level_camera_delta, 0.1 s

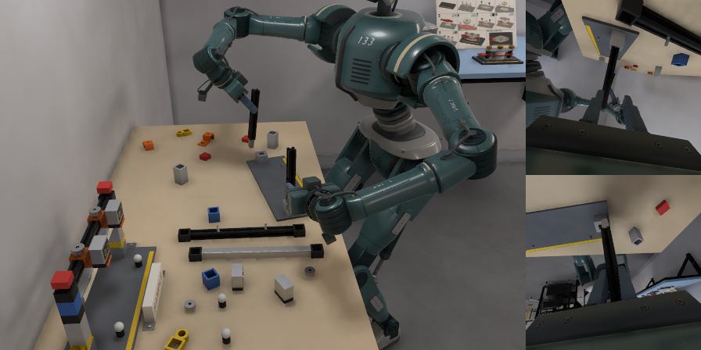R -39 538 1319, 58 78 23, -37 0 93, 19. L 79 584 936, -26 26 93, -96 1 -27, 34. Base. Camera 734, -1 51 86, 100 1 0

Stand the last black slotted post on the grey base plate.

R518499492504511488481 L500500500
